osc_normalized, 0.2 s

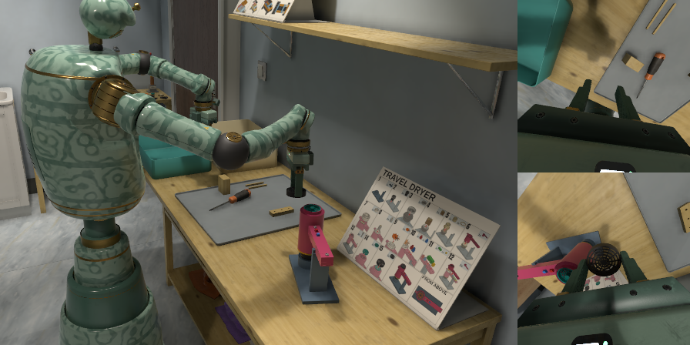R 528 -344 218, -3 -8 -100, 35 93 -9, 58. L 446 224 210, 0 -1 -100, 32 -95 1, 44. Base. Camera -168 -1437 792, 43 82 -38, 89 -45 3

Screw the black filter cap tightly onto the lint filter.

[0.000, -0.269, 0.089, -0.019, 0.010, -0.001, 0.08, 0.000, 0.000, 0.000, 0.000, 0.000, 0.000, 0.20, 0.000, 0.000, 0.000]
